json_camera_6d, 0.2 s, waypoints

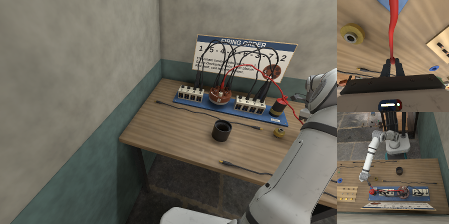R 646 89 669, 23 89 38, 92 -33 21, 13. Base. Camera 599, 0 -73 -68
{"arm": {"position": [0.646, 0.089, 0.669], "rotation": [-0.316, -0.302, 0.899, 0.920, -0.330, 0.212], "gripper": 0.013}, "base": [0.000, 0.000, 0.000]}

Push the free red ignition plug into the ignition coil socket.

{"arm": {"position": [0.640, 0.060, 0.674], "rotation": [-0.251, -0.459, 0.853, 0.948, -0.294, 0.120], "gripper": 0.000}, "base": [0.000, 0.000, 0.000]}
